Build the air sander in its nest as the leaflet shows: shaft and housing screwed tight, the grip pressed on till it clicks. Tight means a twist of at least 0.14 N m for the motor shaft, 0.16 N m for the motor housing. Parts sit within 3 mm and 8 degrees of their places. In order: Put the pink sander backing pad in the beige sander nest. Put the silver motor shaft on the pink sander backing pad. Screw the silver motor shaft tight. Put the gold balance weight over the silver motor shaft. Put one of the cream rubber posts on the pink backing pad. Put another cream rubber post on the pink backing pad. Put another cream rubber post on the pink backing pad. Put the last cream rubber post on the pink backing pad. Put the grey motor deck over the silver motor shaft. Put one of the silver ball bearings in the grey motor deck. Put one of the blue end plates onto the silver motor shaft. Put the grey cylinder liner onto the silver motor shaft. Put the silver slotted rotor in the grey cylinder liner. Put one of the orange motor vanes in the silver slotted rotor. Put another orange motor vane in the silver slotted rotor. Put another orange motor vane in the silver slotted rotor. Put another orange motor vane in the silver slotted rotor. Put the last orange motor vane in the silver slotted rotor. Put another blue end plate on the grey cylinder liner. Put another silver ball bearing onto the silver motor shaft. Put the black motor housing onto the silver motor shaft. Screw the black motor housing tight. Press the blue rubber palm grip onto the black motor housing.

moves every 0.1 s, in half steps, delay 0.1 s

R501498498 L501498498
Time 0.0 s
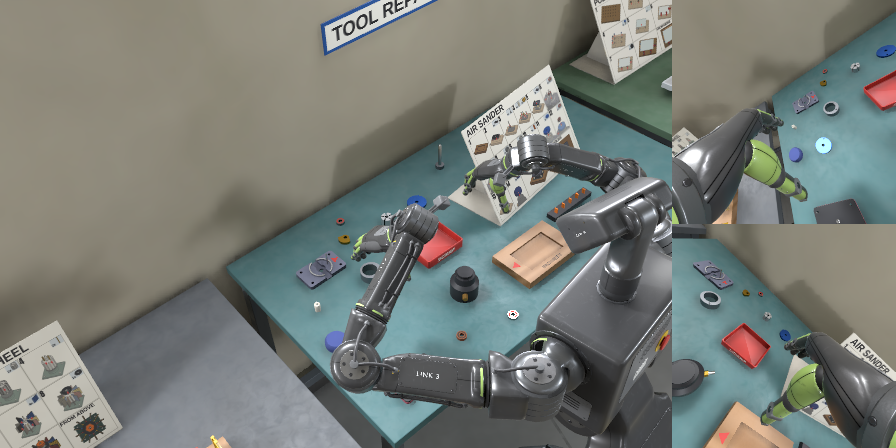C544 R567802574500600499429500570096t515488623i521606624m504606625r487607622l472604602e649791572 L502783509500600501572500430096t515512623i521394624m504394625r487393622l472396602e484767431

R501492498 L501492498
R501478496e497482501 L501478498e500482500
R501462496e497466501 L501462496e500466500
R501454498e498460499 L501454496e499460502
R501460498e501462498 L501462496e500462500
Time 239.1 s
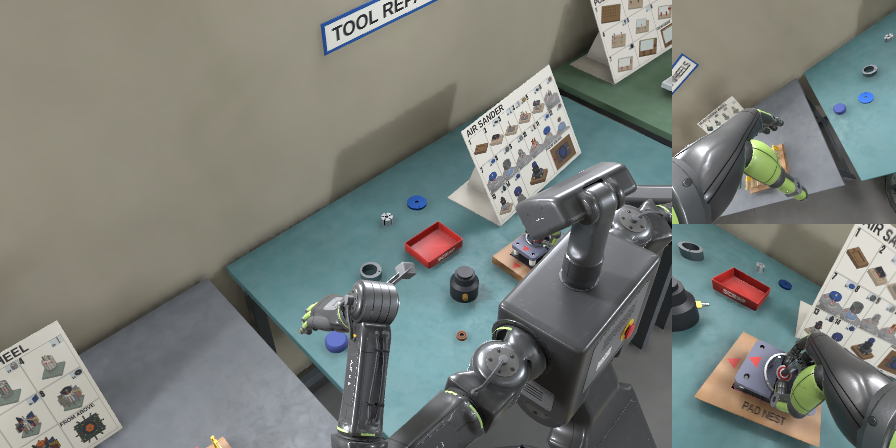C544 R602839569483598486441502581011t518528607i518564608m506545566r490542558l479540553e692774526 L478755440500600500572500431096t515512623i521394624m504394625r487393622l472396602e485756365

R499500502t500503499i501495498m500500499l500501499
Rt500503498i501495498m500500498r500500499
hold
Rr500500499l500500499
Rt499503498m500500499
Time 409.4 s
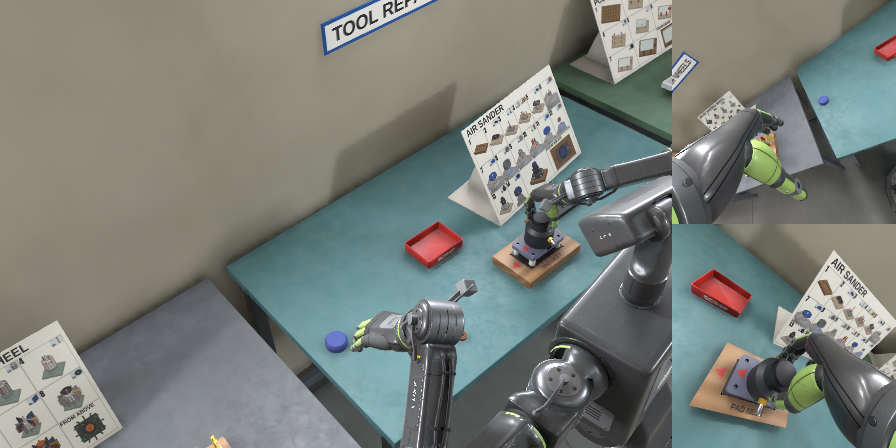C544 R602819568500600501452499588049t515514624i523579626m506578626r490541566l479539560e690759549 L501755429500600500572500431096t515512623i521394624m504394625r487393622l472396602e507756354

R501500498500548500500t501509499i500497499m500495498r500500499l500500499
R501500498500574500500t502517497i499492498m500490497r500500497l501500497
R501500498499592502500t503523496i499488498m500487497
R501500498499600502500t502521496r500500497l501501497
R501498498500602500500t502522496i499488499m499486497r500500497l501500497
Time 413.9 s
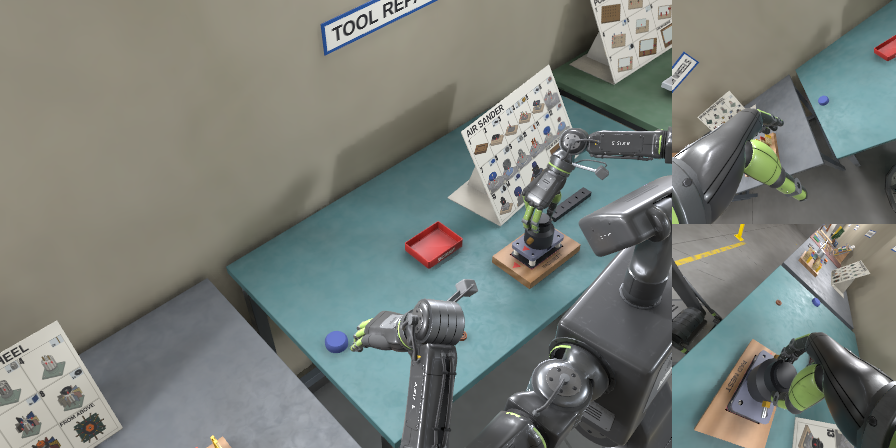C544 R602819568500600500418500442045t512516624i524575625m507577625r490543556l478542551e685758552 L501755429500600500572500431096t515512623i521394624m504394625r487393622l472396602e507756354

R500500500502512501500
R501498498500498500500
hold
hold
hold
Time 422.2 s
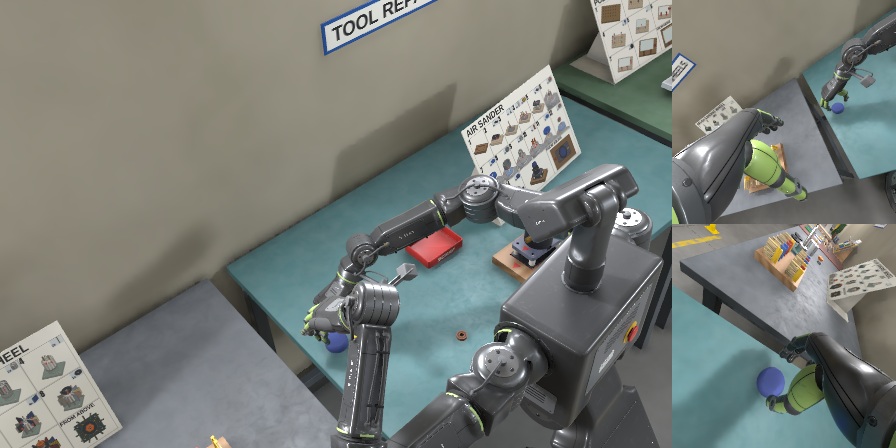C544 R467837506501600500419501441062t515508624i524585625m506586626r490541566l479539559e559769540 L477756441501600500571499430096t515512623i521394624m504394625r487393622l472396602e486756365

hold
hold
hold
hold
hold
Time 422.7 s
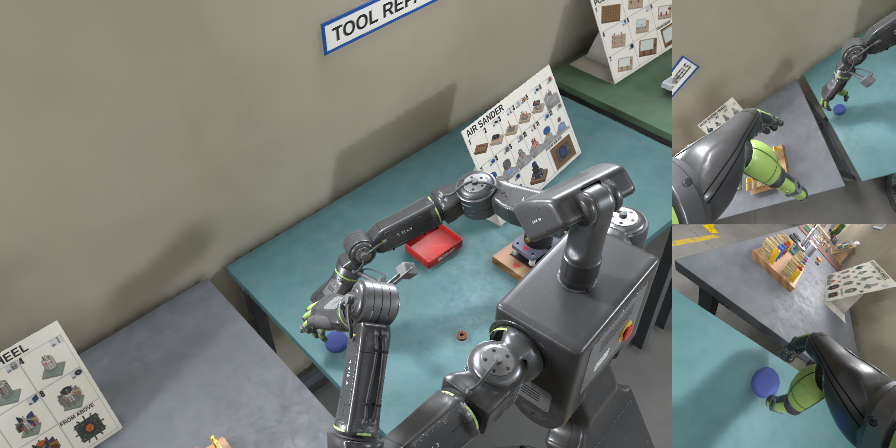C544 R467835506500600501419500441062t515508624i524585625m506586626r490541566l479539559e556768543 L478755440499600501571501430096t515512623i521394624m504394625r487393622l472396602e483756366

hold
hold
hold
hold
hold
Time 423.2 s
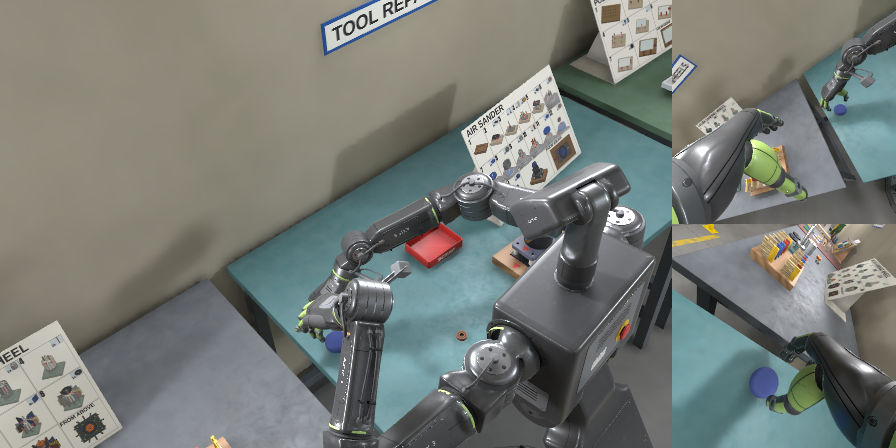C544 R466836507500600500419500441062t515508624i524585625m506586626r490541566l479539559e555769542 L476755441500600500571500430096t515512623i521394624m504394625r487393622l472396602e482756367

R502508501
R501518503e502522494
R503520503e502526494
R504516501500502500500e500522494
R504508499
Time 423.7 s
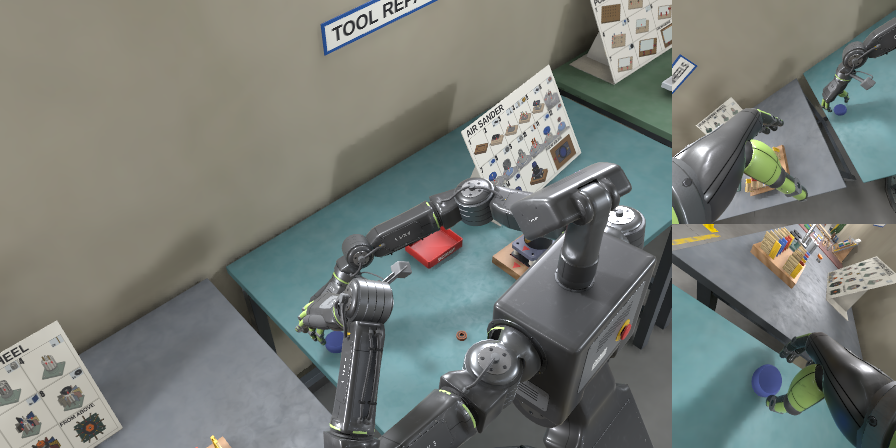C544 R466840507500600500419500442062t515508624i524585625m506586626r490541566l479539559e556773542 L476755441500600500571500430096t515512623i521394624m504394625r487393622l472396602e483756366

hold
hold
hold
R504516501499500502500t500494500i500506500m500506500e499520496
R504532499t500492500i500508500m500508500e503542491
R504540499e503546486
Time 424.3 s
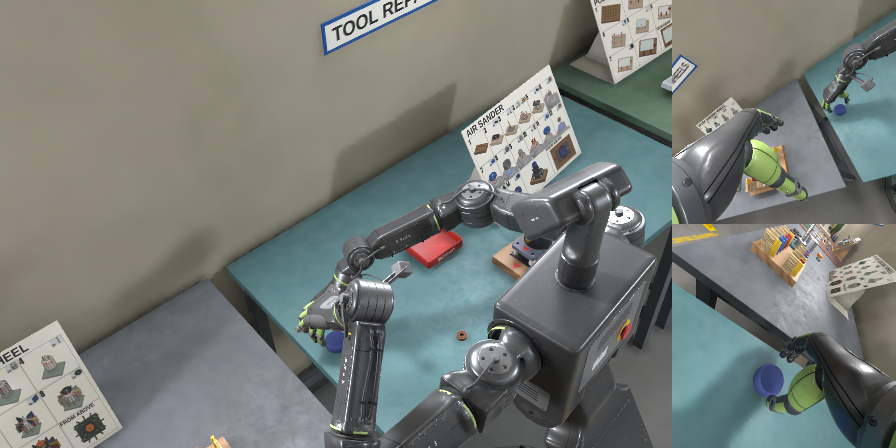C544 R466842507500600500419500442065t515507625i524587625m506587626r490541566l479539559e556775542 L476755441500600500571500430096t515512623i521394624m504394625r487393622l472396602e482756367

R503534499t500497500e500538483
R503522499e500526487
hold
hold
hold
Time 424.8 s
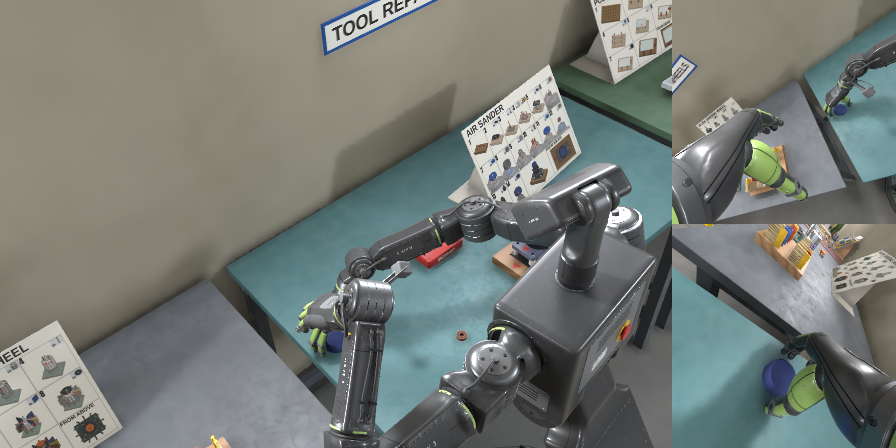C544 R466849507500600500419500442078t515500625i524593625m506594626r490541566l479539559e557783539 L476755441500600500571500430096t515512623i521394624m504394625r487393622l472396602e482756367

Rt500504500i500495500m500495500
hold
Rt500504500i500495500
Rt500504500i500495500m500495500
Rt500504500i500495500m500495500
Rt500504500i500495500m500495500
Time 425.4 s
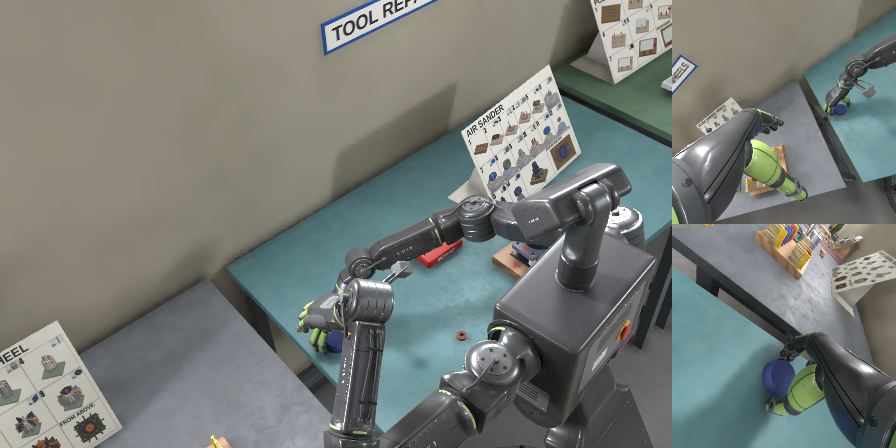C544 R466849507500600500419500442066t515506625i524586625m506587626r490541566l479539559e557783539 L476755441500600500571500430096t515512623i521394624m504394625r487393622l472396602e482756367

Rt500504500i500495500m500495500
Rt500504500i500495500m500495500
Rt500504500i500495500m500495500
Rt500504500i500495500m500495500
Rt500499500i500501500m500494500
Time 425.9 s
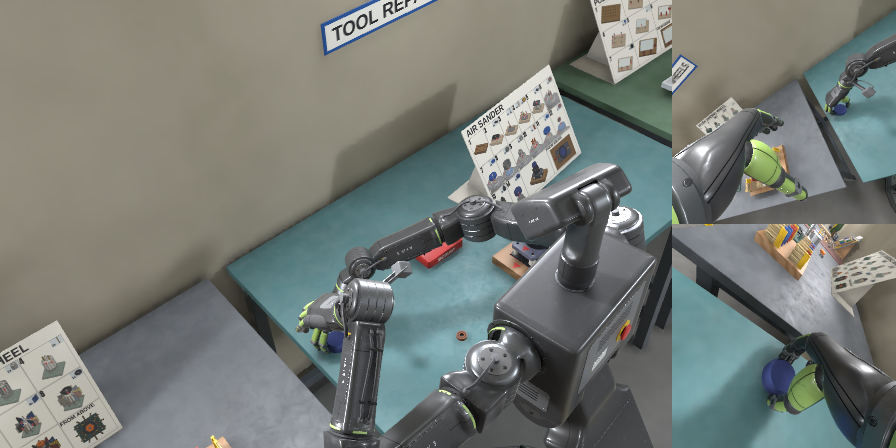C544 R466849507500600500419500442054t515510625i524579625m506580626r490541566l479539559e557783539 L476755441500600500571500430096t515512623i521394624m504394625r487393622l472396602e482756367

Rt500506500i500498500m500497499
Rt501518498i499492499m500493498r500500498l500500498
Rt502530495i499486498m500489496r500500497
Rt502530494m500487496l500500497
Rt502531494i498484497m499485496r500500497
R503496499500502500500m499484496r500500497l501501498
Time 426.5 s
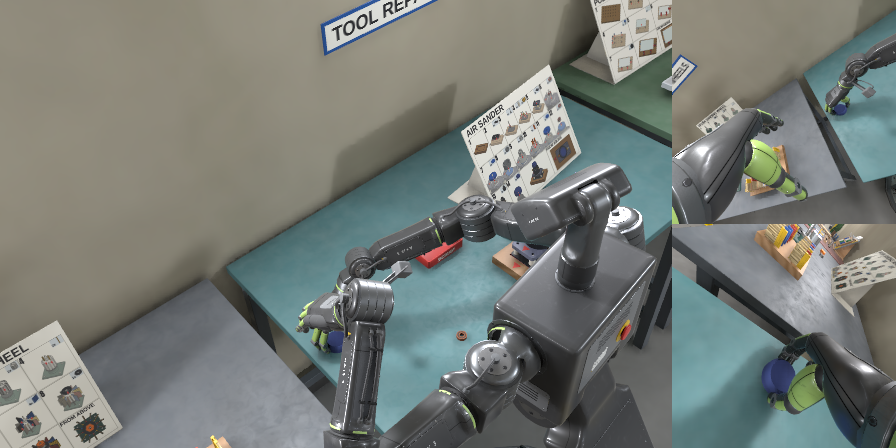C544 R466849507500600500419500442050t516512624i524578625m507578625r490540563l479539557e557783539 L476755441500600500571500430096t515512623i521394624m504394625r487393622l472396602e482756367

Rr500500497l501501498
Rm500485496r500500497l500501498
hold
Rt501531493r500501497l500500498
hold
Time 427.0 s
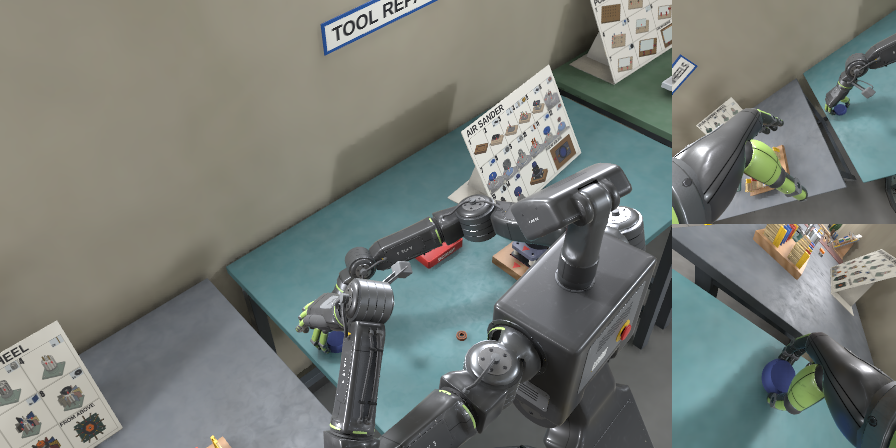C544 R466849507500600500418500443050t516512625i523578625m506577625r490541559l479541553e557783539 L476755441500600500571500430096t515512623i521394624m504394625r487393622l472396602e482756367

Rl500501498
R504496501
R504482501r499501499l500501499
R508466503
R519448507
R532436511500498500500
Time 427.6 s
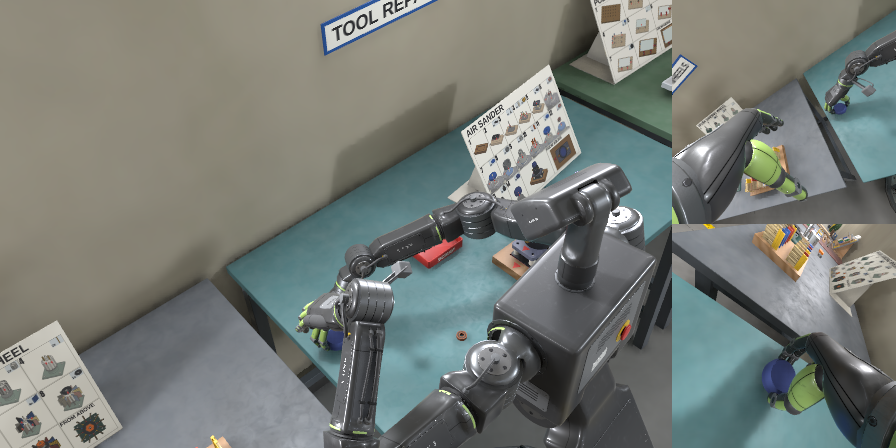C544 R467846507500600500418500443050t515512624i523578625m506578625r490542556l478542551e557781541 L476755441500600500571500430096t515512623i521394624m504394625r487393622l472396602e482756367

R551432523
R570434531
R582440538500500500500
R590446538
R594454540
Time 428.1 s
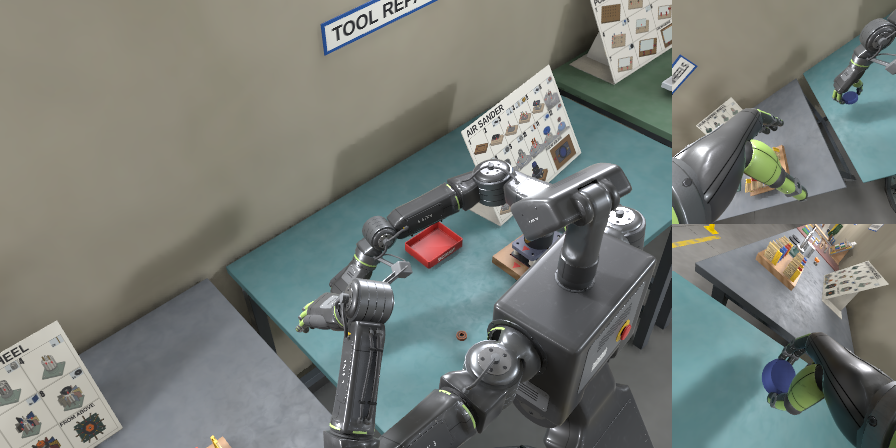C544 R484828515499600500419499442050t515512624i523578625m506578625r490542556l478542551e574768561 L476755441500600500571500430096t515512623i521394624m504394625r487393622l472396602e482756367

R595458542
R595464544
R597466543t500530493r500501499
R599470544501498498500
R600472546
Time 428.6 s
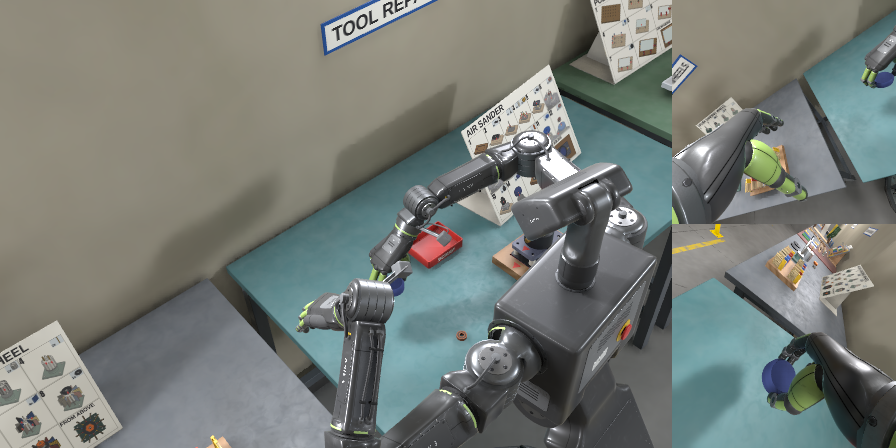C544 R506819525499600500418499442050t515512624i523578625m506578625r490542556l478542551e594763572 L476755441500600500571500430096t515512623i521394624m504394625r487393622l472396602e482756367

R598474546498498499500
R599476544e606488512
R601480544
R600480546501498498500
R602482547
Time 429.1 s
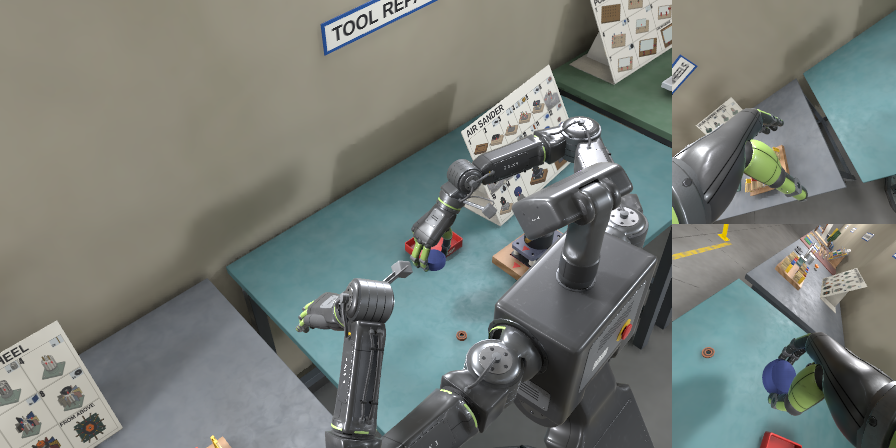C544 R535811538499600500419499441050t514512624i523578625m506578625r490543556l478542551e629760575 L476755441500600500571500430096t515512623i521394624m504394625r487393622l472396602e483756366

R602482547
R601486544
R601486544499498497500
R600488546
R600490546
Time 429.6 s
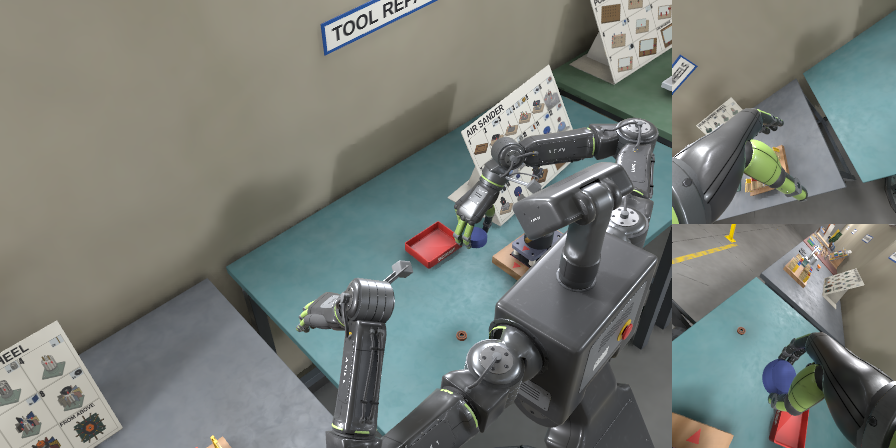C544 R559808549499600500420499441050t514512624i523577625m506578625r490543556l478542551e652761569 L477755441500600500571500430096t515512623i521394624m504394625r487393622l472396602e483756366

R602492547
R602494547
R600496546
R597500543t502530494
R584504538
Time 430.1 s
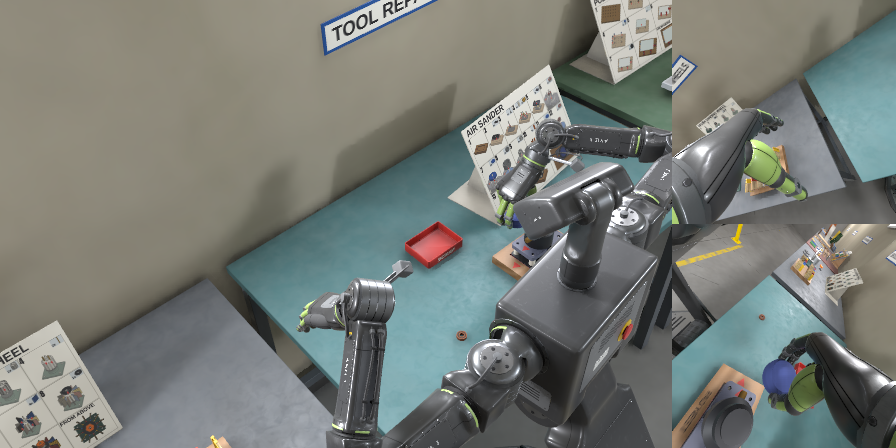C544 R589806563499600500420499440050t514512624i523577625m506578625r490543556l478542551e677760551 L477755441500600500571500430096t515512623i521394624m504394625r487393622l472396602e483756366

R567510532501498498500
R544516520e517504483
R522518510e509506493
R507512505e504502499
hold
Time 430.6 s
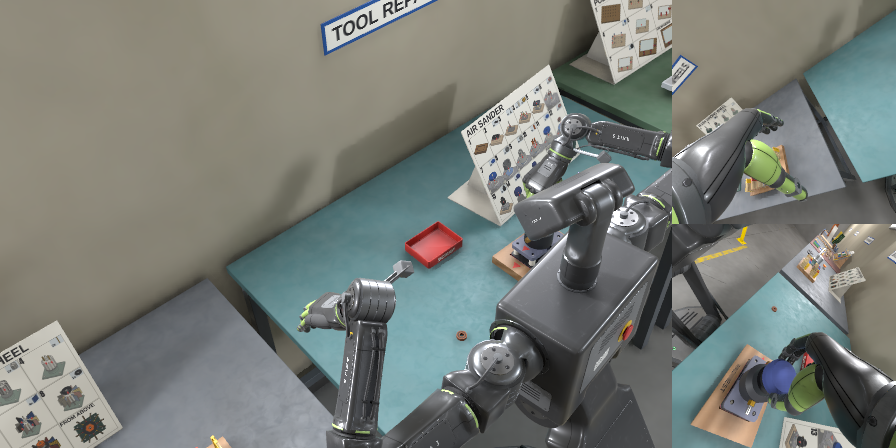C544 R602810569500600500420500440050t514512624i523577625m506578625r490543556l478542551e681760546 L477755441500600500571500430096t515512623i521394624m504394625r487393622l472396602e482756367

hold
hold
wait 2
R499498497t503531494
R497498497
R496498499
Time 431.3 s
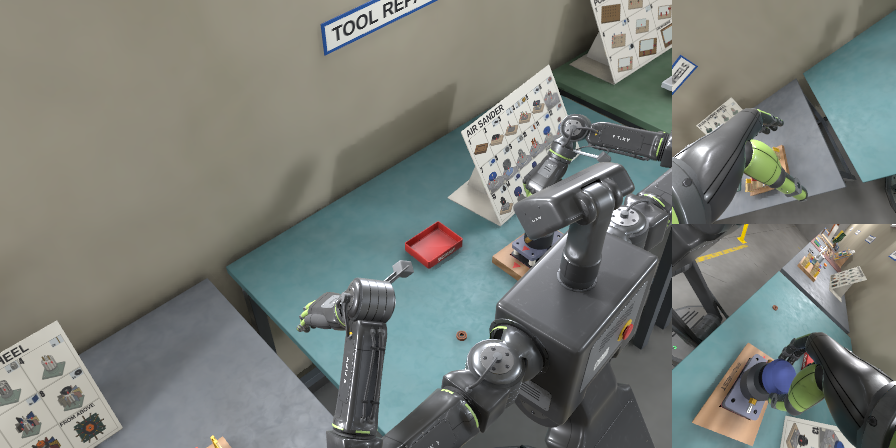C544 R602810569500600501420500440050t514512624i523577625m506578625r490543556l478542551e681760546 L477755441500600500571500430096t515512623i521394624m504394625r487393622l472396602e483756366

hold
hold
hold
R503500499
R503504497
R504508495
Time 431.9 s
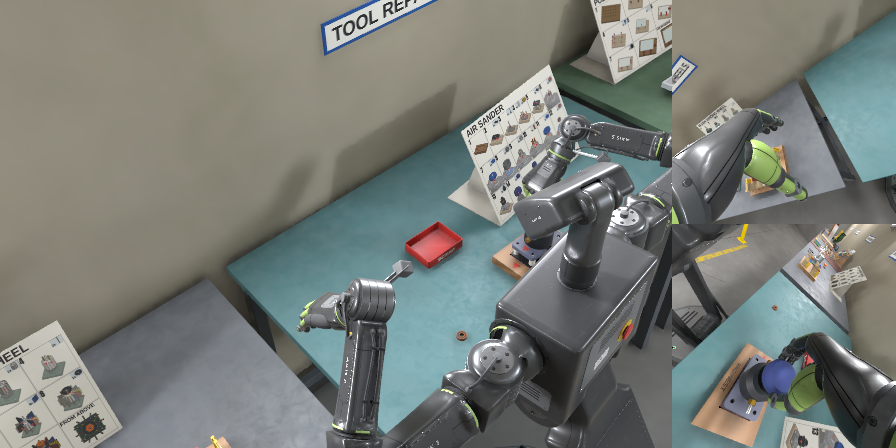C544 R602810569500600501420500440050t515512624i523577625m506578625r490543556l478542551e681760546 L477755441500600500571500430096t515512623i521394624m504394625r487393622l472396602e483756366

R504510495
R501510498
R498510499
R498508499
R501508498
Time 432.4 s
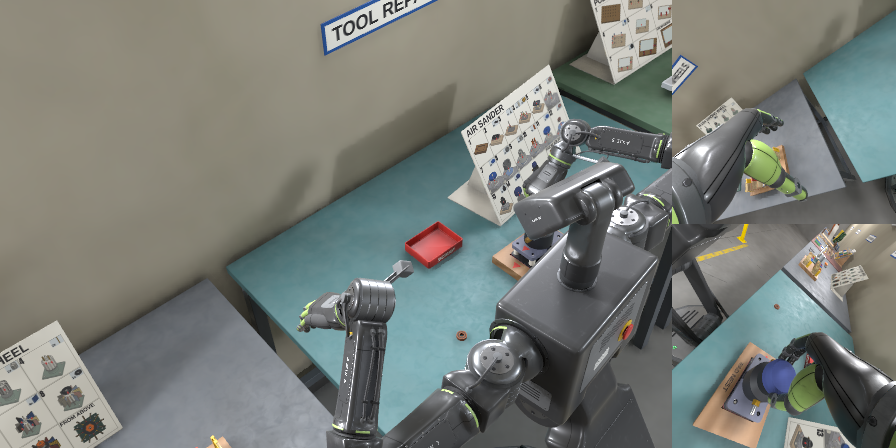C544 R602813568500600500420500440050t515512624i523577625m506578625r490543556l478542551e682760546 L477755441500600500571500430096t515512623i521394624m504394625r487393622l472396602e483756366

R501508498
hold
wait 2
R500504500t502533493i499483497m500484496
R502506501
R502506501
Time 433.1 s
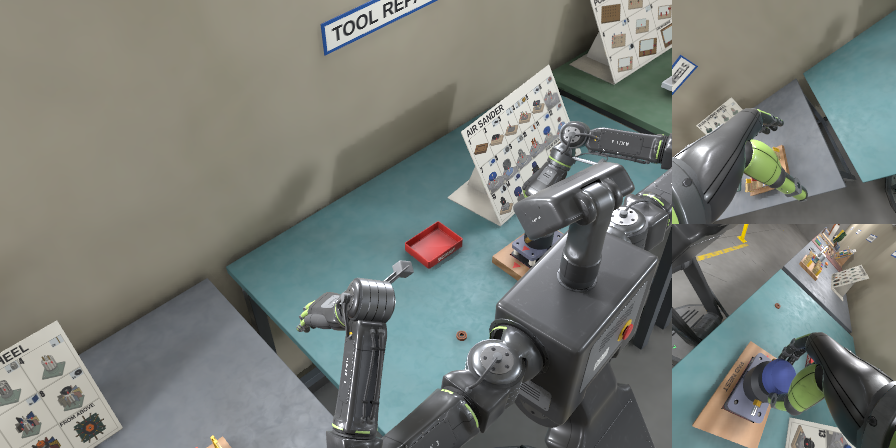C544 R602815568500600501420500440050t515512624i524577625m506578625r490543556l478542551e681760546 L477755441500600500571500430096t515512623i521394624m504394625r487393622l472396602e483756366

hold
R503506499
R503508499
hold
hold
R500500500500500500500
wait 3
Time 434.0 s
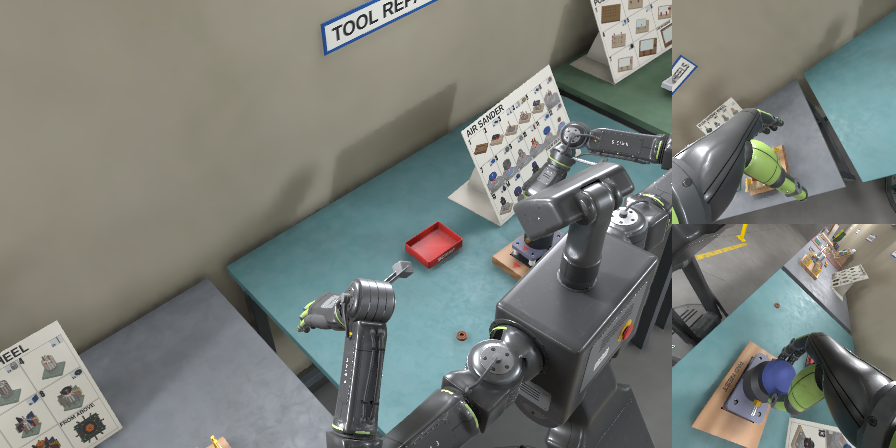C544 R602815568500600501420500440050t515512624i524577625m506578625r490543556l478542551e682760546 L477755441500600500571500430096t515512623i521394624m504394625r487393622l472396602e483756366

R500498500
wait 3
R500504500t502527495i498487498m500487497
R503508499498500499500t501511499i499495499m500495499
R503508499t500499500i500501500m500501500
Rt500497500i500503500m500503500
Rt500496500i500505500m500505500
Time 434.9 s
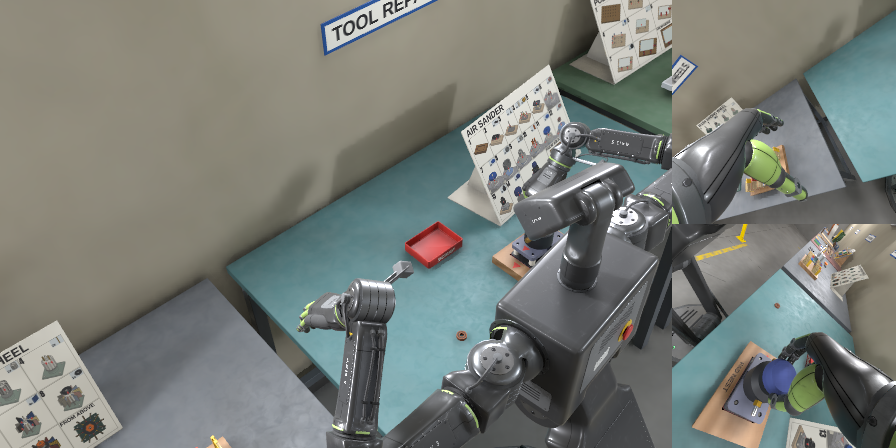C544 R602815568500600500420500440053t514510624i524578625m506579625r490543556l478542551e681760546 L477755441500600500571500430096t515512623i521394624m504394625r487393622l472396602e483756366

Rt500490500i500513500m500513500r500499502l500500502
Rt500493500i500511500m500510500r500498506l501498505
Rt501496500i500506500r500499505l500499503
R500496500t501500500r500499503l501498505
R500486500t500501500r500498503
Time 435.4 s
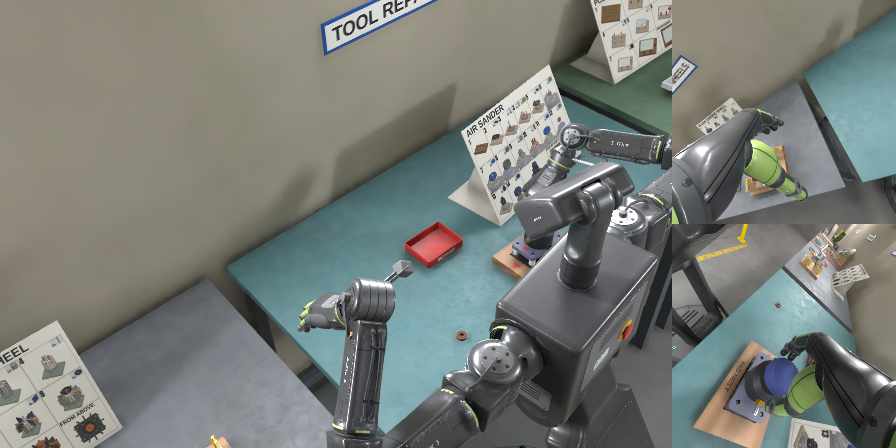C544 R602816568500600500420500440073t515502624i524590625m506591625r490541561l478540555e681760546 L477755441500600500571500430096t515512623i521394624m504394625r487393622l472396602e482756366

R500472500500498500500t500501500r500498503
R499454497500494500500r500499503l500500502
R497438497500488500500
R489430494500470500500
R479428488500452500500r500501501
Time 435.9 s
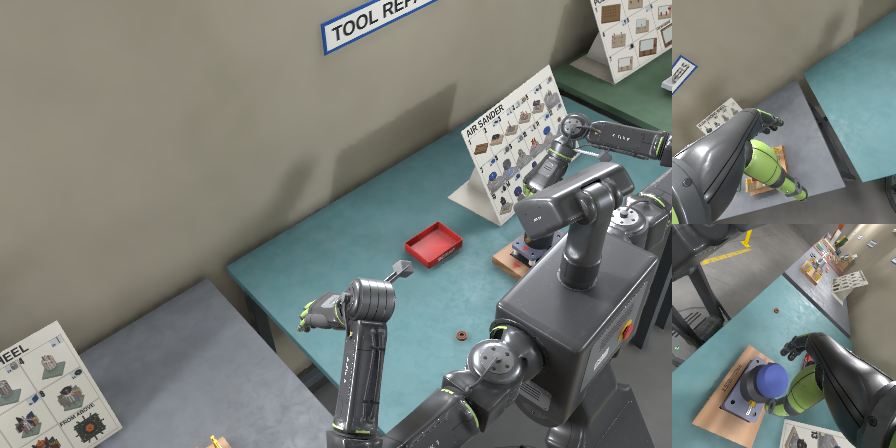C544 R602805568500600500425500434072t515503624i524590625m506591625r490539565l478539559e679760549 L477755441500600500571500430096t515512623i521394624m504394625r487393622l472396602e482756366

R467436484501442498500m501500500r500501501
R462446482501442498500
R459458479500448500500
R461468478500458500500
R469480480501470498500
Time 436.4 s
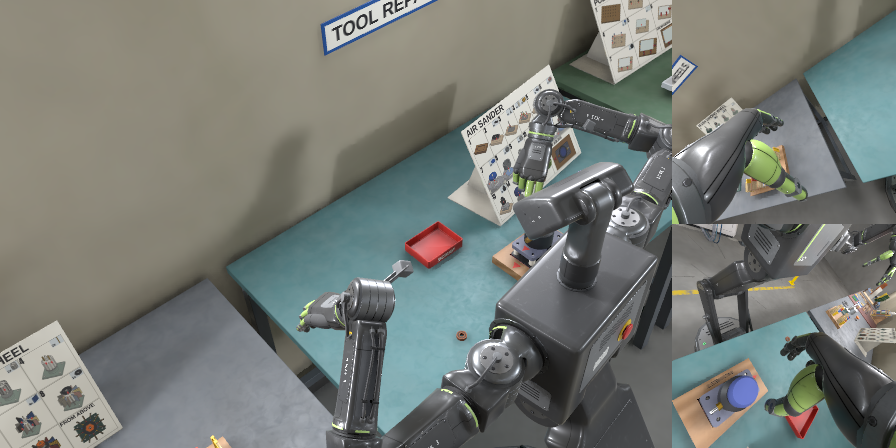C544 R592790563499600500466500406072t515503624i524590625m507591625r490540566l478539559e663759563 L477755441500600500571500430096t515512623i521394624m504394625r487393622l472396602e482756366

R476490485501480498500
R486496491
hold
hold
hold
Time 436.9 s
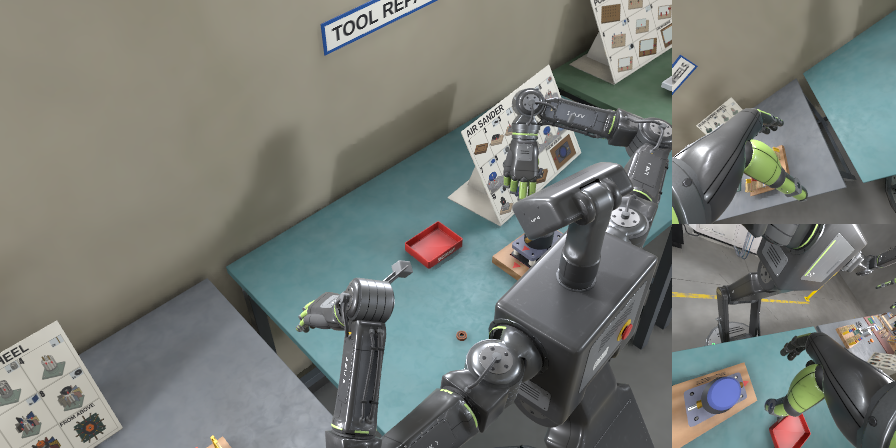C544 R588788561500600501478501403072t515503624i524590625m507591625r490540566l478539559e658759566 L477755441500600500571500430096t515512623i521394624m504394625r487393622l472396602e482756366

hold
R503500499
hold
hold
R503498499
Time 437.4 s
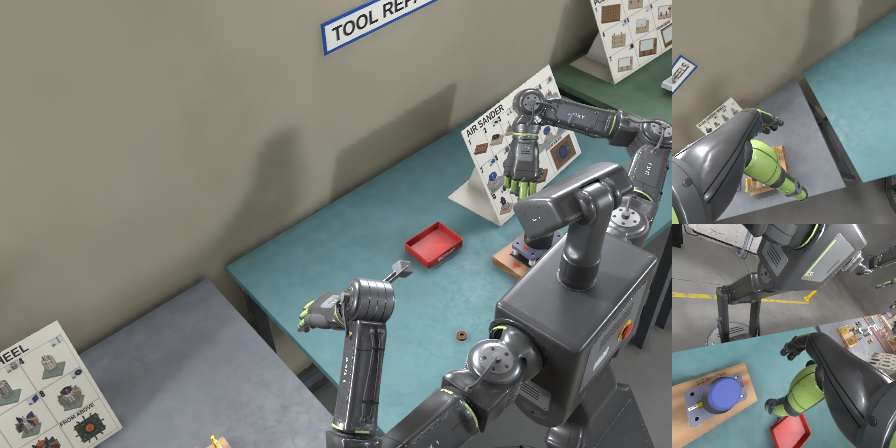C544 R588789561500600501477501403072t515503624i524590625m507591625r490540566l478539559e658759566 L477755441500600500571500430096t515512623i521394624m504394625r487393622l472396602e483756366

hold
hold
hold
hold
hold
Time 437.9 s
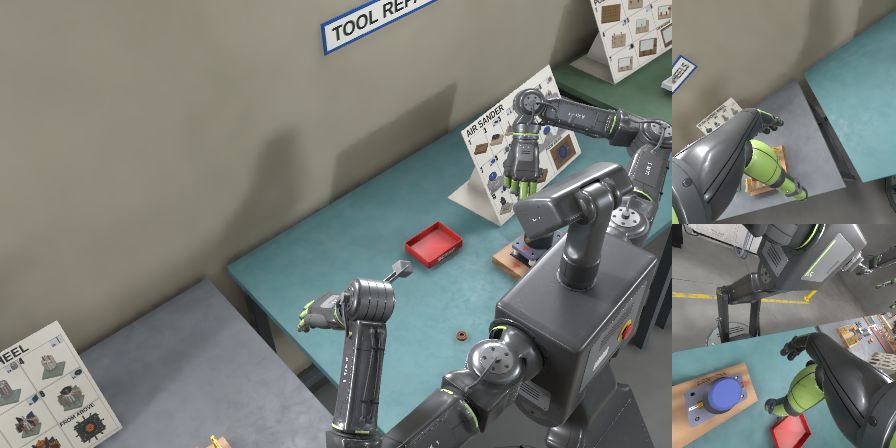C544 R588789561500600501477501403072t515503624i524590625m507591625r490540566l478539559e658759566 L477755441500600500571500430096t515512623i521394624m504394625r487393622l472396602e483756366

done
